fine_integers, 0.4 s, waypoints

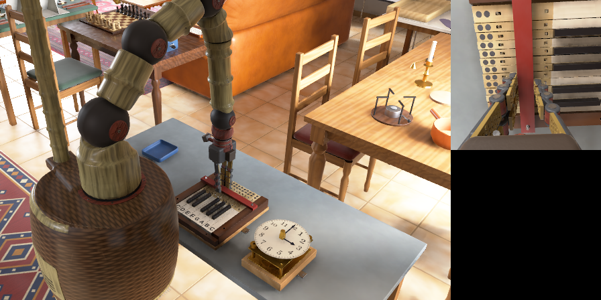R 476 64 72, 0 -1 -100, -99 -14 1, 25. Base. Camera -385 -969 1095, 54 64 -54, 77 -64 2
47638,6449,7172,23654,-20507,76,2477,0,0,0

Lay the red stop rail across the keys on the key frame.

47650,6439,7011,23679,-20551,-22,3976,8,2,-1
